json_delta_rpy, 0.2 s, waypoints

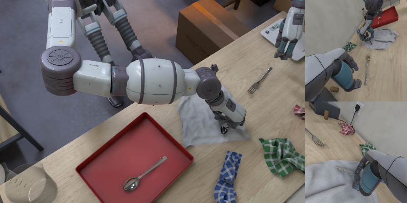R 870 15 864, 0 0 -100, 89 46 0, 0, tips 24 47 133, 28 68 135, 9 55 79. L 780 352 977, 1 0 -100, -71 70 -1, 34, tips 21 -31 153, 29 -85 155, 6 -85 155. Base. Camera 1067 -472 1790, -41 29 -87, 58 81 0

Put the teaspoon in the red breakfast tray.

{"right": {"position": {"x": 0.0, "y": -0.2, "z": 9.3}, "thumb": {"thumb_x": 0.8, "thumb_y": 4.2, "thumb_z": -1.9}, "index": {"index_x": 0.7, "index_y": -4.1, "index_z": -2.0}, "middle": {"middle_x": 0.0, "middle_y": 0.0, "middle_z": -0.1}}, "left": {"position": {"x": -0.1, "y": -0.2, "z": 0.1}, "thumb": {"thumb_x": 0.2, "thumb_y": 0.1, "thumb_z": 0.0}, "index": {"index_x": 0.0, "index_y": -0.1, "index_z": 0.0}, "middle": {"middle_x": 0.0, "middle_y": -0.1, "middle_z": 0.0}}, "base": {"forward": 0.1, "left": 0.0, "turn_left": 0.0}}
